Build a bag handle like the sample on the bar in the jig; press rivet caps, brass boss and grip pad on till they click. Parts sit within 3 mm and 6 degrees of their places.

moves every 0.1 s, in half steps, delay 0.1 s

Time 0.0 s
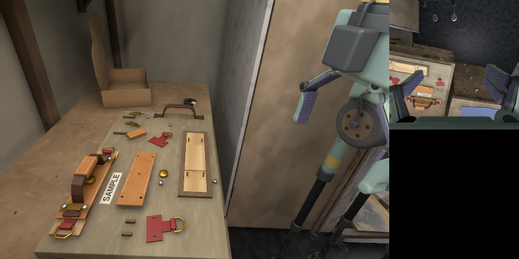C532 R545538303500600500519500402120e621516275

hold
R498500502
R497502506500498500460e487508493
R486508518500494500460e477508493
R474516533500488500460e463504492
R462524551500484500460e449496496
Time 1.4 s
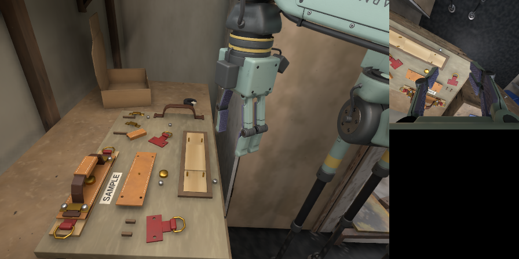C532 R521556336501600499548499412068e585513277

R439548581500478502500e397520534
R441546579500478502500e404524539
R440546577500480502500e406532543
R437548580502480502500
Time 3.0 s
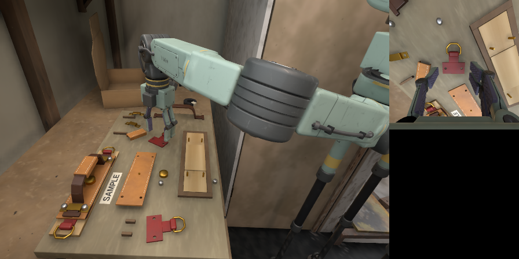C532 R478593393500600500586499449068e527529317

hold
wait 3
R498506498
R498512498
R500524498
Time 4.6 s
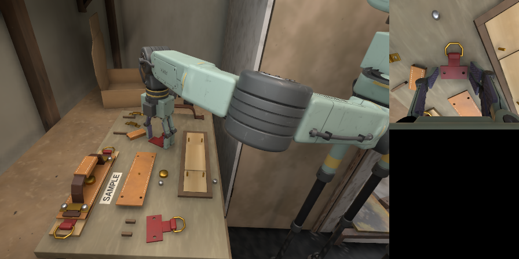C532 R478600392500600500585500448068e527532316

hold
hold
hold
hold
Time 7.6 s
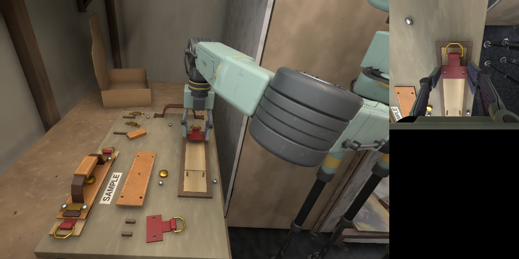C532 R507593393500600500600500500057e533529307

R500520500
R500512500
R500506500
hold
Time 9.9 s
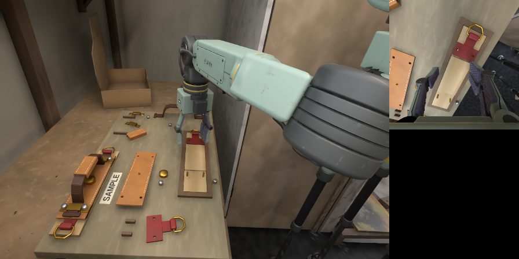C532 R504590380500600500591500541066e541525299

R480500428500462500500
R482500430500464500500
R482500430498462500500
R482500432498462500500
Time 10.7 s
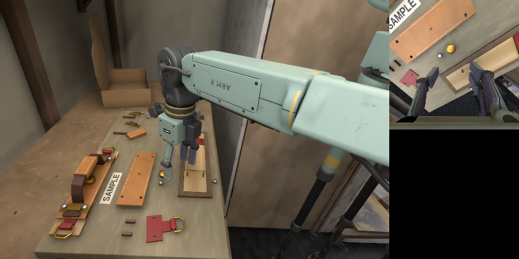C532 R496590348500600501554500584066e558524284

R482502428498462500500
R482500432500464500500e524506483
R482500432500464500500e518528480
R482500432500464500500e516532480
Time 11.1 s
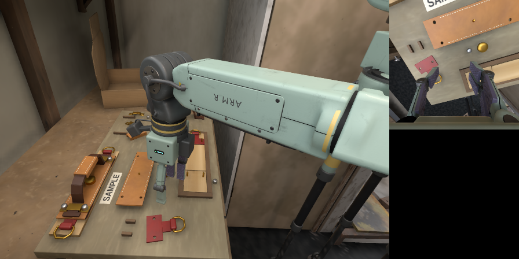C532 R491590333500600501528499596066e564524280

R485500439498464500500e513514488
R486500447498464500500
R489500459500464500500
R493500471500464500500
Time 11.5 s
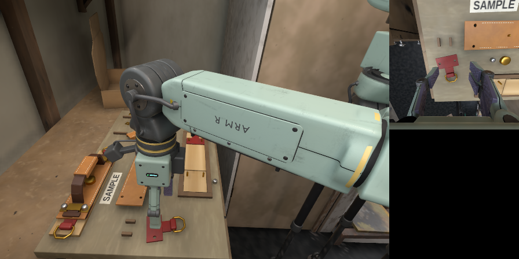C532 R488590320500600500500500600066e568528277

R496502484498472500500
R497506494498484500500
R498510498500492500500
R500514500
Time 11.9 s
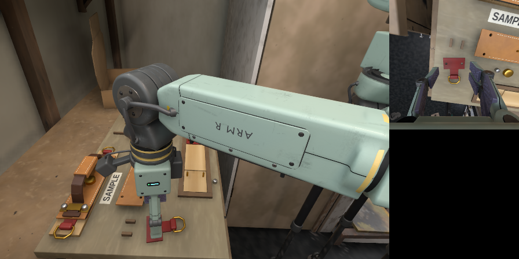C532 R487591317500600500482500598066e568527277

R500510500
hold
hold
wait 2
R500506500
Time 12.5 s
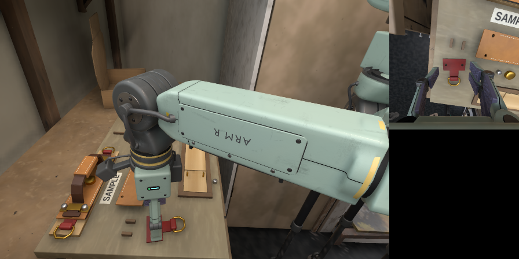C532 R487592317500600500482500598066e568528277

R500512500
R500524500
R500532500
R500528500
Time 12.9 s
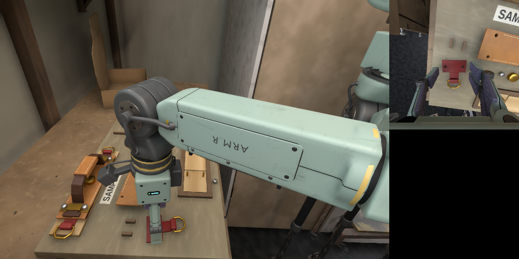C532 R487596317500600500482500598066e568529276

R500518502
hold
hold
R500500498500500500481
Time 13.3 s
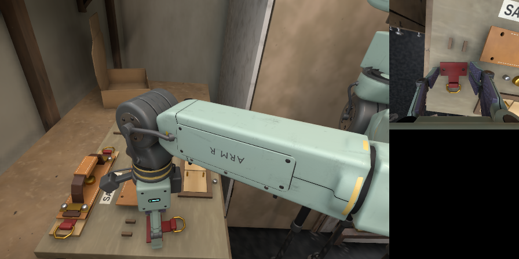C532 R487599317500600500482500598066e568531276

hold
hold
hold
hold
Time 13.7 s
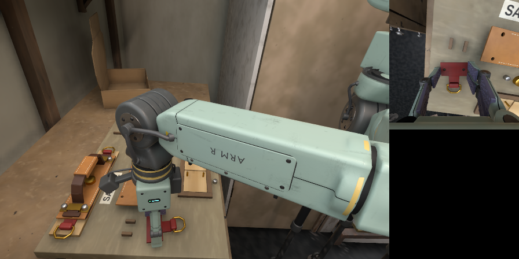C532 R487599317500600500482500598058e568531276

hold
hold
hold
hold
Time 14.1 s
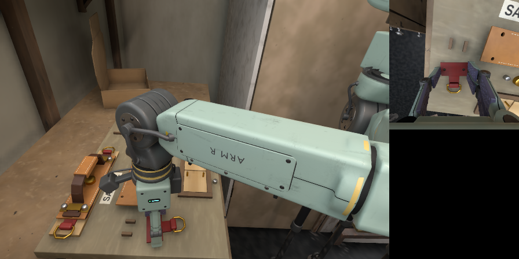C532 R487599317500600500482500598057e568531276

hold
R500494500500502500500
R500484500500504500500
R500468502500514500500
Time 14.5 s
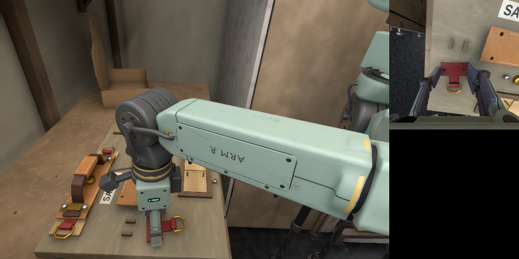C532 R487598317500600500483500599057e568531276

R500456504500524500500
R503460508500532500500
R507474509500536500500
R510488515500538500500
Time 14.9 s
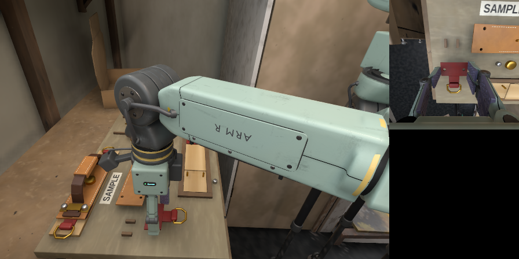C532 R488590318500600500502500600057e568528277

R512496521500538500500
R513502527500536500500
R516502532500536500500
R520500536500538500500
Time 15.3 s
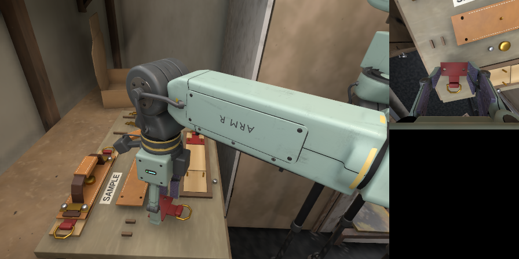C532 R490590323500600500531500595057e568529276

R522500538500538500500
R523500540500538500500
R523500542500536498500
R523500542500536498500
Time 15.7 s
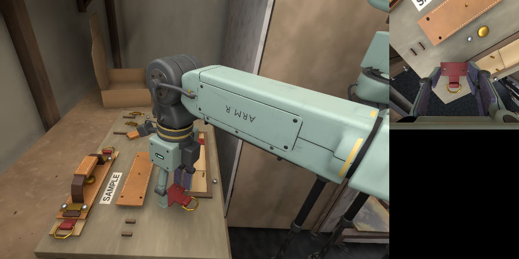C532 R495590331499600500557501582057e568530276

R525500541502538500500
R525500539502538500500
R523500540500536500500
R521500540500536500500
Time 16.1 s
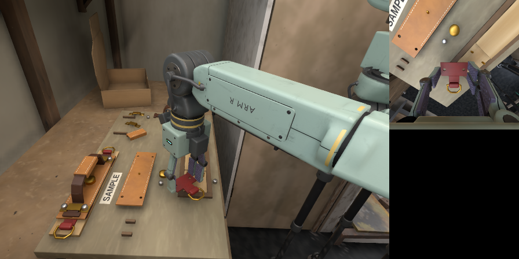C532 R501590340500600500578500563057e566531277

R520500538500536498500
R520500534500538498500
R515500528500538500500
R513500523502538500500
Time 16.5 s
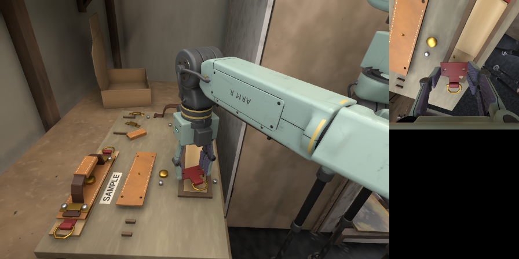C532 R505590348500600500592500539057e563531279

R510500517502538500500
R507500511500536500500
R505500507500534500500
R503502506500528500500
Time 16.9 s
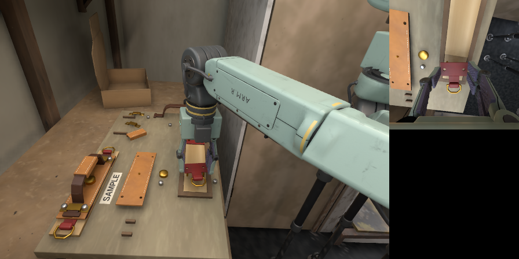C532 R507590352500600500599500511057e561533279

R500506502500518500500
R500512500
R500514500
R500508500
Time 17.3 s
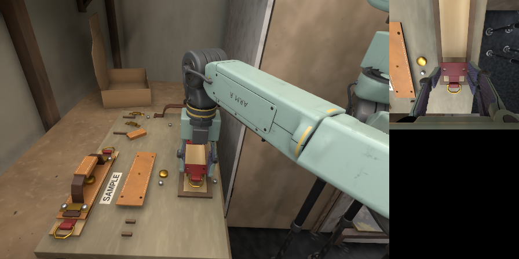C532 R507591352500600500600500500057e560535279

hold
R500500500
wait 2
R500504500
R500510502
R500518502
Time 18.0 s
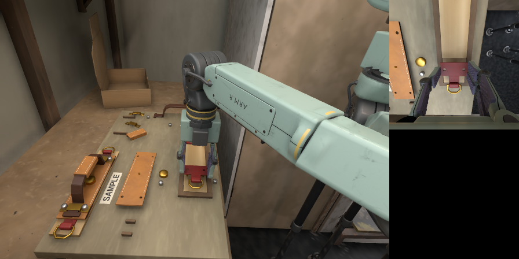C532 R507592352500600500600500500057e560536279

R500524500
R500520500
R500512500
hold
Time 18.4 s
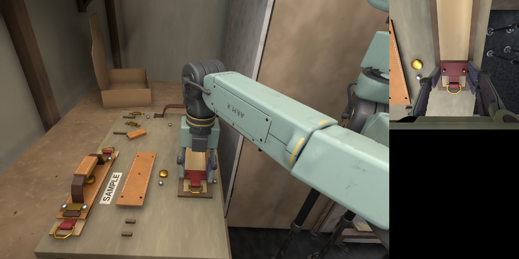C532 R507597352500600500600500500057e560538279

hold
R500502500500502500510
R500502500500502500509
hold
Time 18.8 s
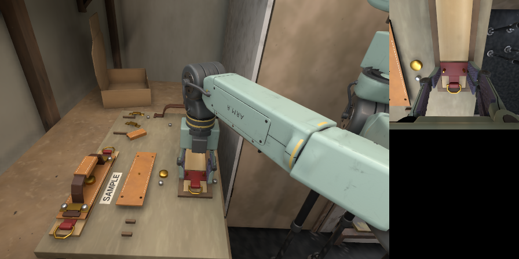C532 R507597352500600500600500499059e560538279

hold
hold
hold
R498492500
R496482500
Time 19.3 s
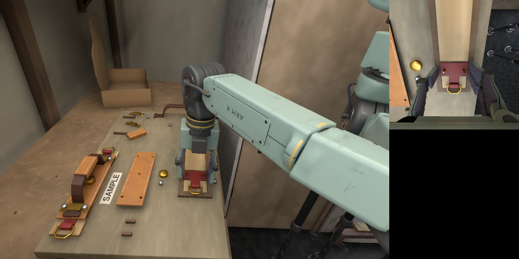C532 R507597352500600500600500499066e560538278

R484468500498500500500
R464460500
R438468501496500500500
R414482502494500501500
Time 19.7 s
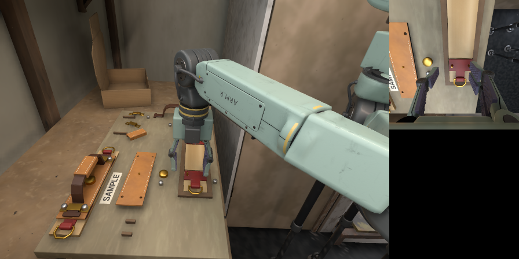C532 R501590352500600499600500499066e558535281

R400494501494500501500
R396500502494500503500
R408500503494500503500
R426500500
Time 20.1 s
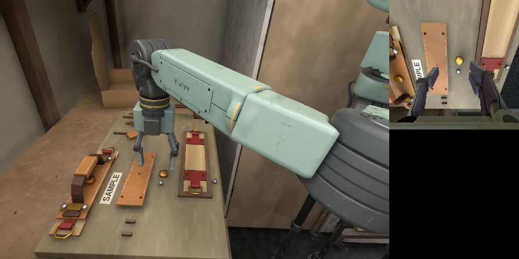C532 R480589353500600495600500499066e545533291

R452502500
R476506499498500502500
R490512499
R498514500
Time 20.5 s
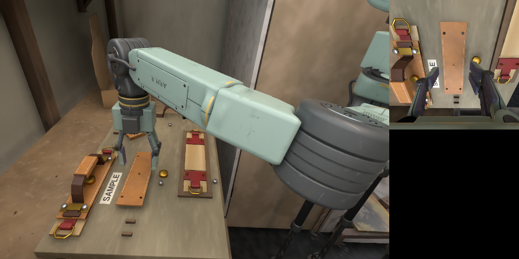C532 R471589353499600493600500499066e539534297

R500510500
hold
R500502500
hold
hold
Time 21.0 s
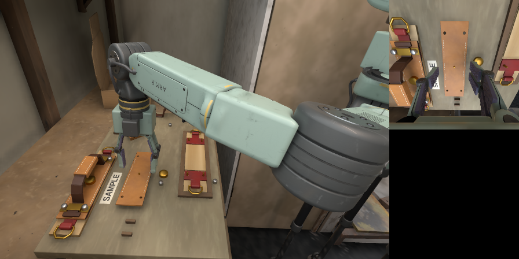C532 R471591353499600493600501499066e539535297

hold
R500504500
R500512500502498498500
R500524500
R500530500
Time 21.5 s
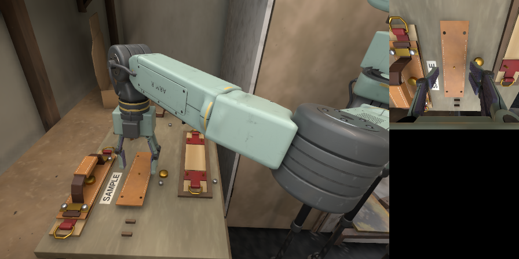C532 R471593353500600494600500500066e539536297

R500524498
R500514498
R500508500
hold
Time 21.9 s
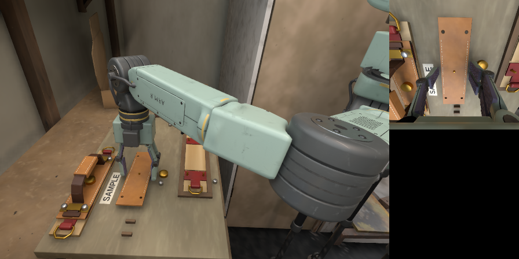C532 R471598352500600494600500500066e539538296

R500500500
R500498500500500500481
hold
R500500500
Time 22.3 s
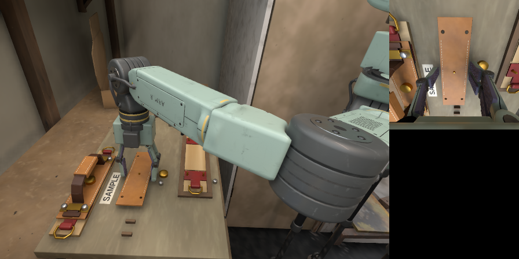C532 R471598353500600494600500500066e538538296

hold
hold
hold
hold
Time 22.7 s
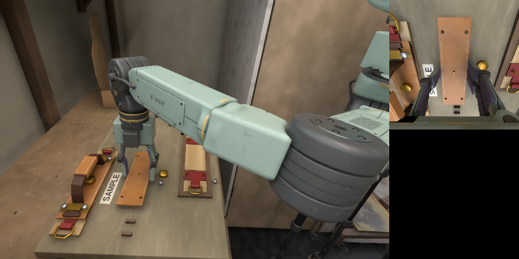C532 R471598353500600494600500500057e538538296

hold
hold
hold
R502494500
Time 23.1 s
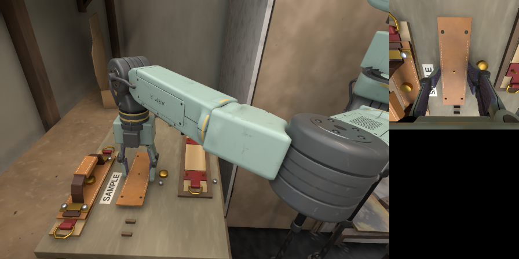C532 R471598353500600494600500500057e538538296

R504486502
R511472507
R524462513
R545466525502500500500
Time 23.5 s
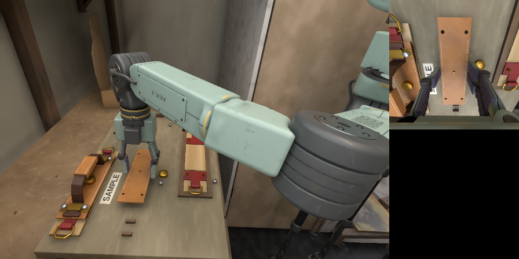C532 R472595353500600494600500500057e539537296

R565476537504500500500e516494484
R577490543504500500500
R588498548504502500500
R588500548506500497500
